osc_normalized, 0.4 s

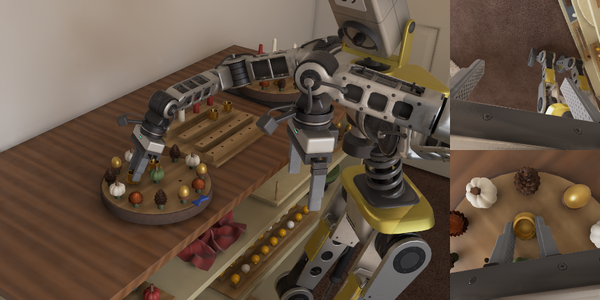R 578 -204 68, 41 12 -91, 27 -96 0, 28. L 296 341 356, 0 0 -100, 0 -100 0, 110. Base. Camera 608 1184 914, -17 -86 -49, -98 18 3

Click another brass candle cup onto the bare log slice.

[-0.002, -0.004, -0.039, 0.000, 0.000, 0.000, 1.00, 0.000, 0.000, 0.000, 0.000, 0.000, 0.000, -1.00, 0.000, 0.000, 0.000]
